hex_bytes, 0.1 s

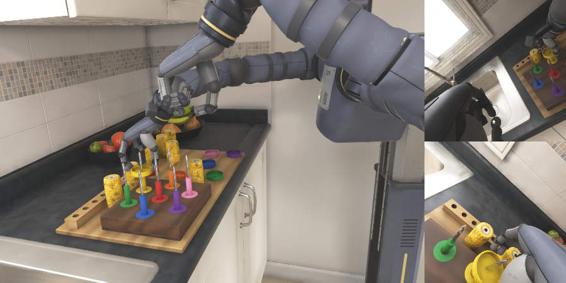R -206 320 823, 0 100 0, -97 0 23, 57, tips 15 10 124, 24 82 125, 6 82 125, -10 43 56, -22 42 51. L -44 130 536, 0 100 0, 97 0 -26, 6, tips 17 -32 106, 18 -63 108, 7 -43 74, -10 -40 66, -22 -39 60. Base. Camera 437, -2 31 95, 100 6 0

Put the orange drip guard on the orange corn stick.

7E27F873280080080058B80080080080080080080080080080080D7F380D7F381A800800800800800800EEF800800800800800800800800800800800800800800800800800800
